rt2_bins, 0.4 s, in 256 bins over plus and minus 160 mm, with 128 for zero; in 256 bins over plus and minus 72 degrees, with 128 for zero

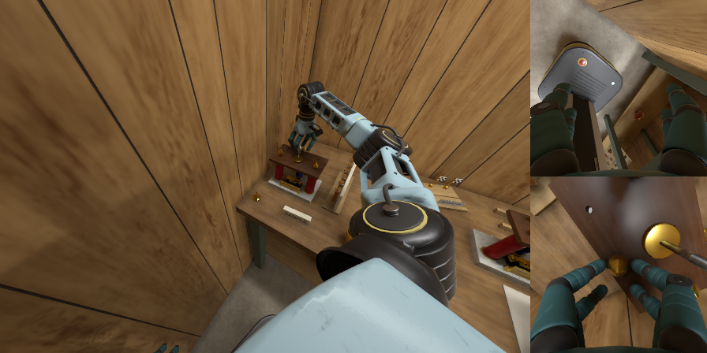R 467 -579 933, 0 0 -100, 24 97 0, 30, tips 19 -23 131, 19 23 131, -19 23 131, -19 -23 131. L 239 171 709, 11 -37 -92, 67 -65 34, 112, tips 19 66 131, 19 -66 131, -19 -66 131, -19 66 131. Base. Head -42 45. Camera 112 -56 1375, 53 -47 -71, -67 -74 0

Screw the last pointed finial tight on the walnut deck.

0 128 127 127 128 128 127 205 128 127 128 128 128 128 128 124 128 128 131 128 128 128 128 128 128 128 0 128 128 128 128 128 128 128 128 128 128 128 128 128 128 128 128 128
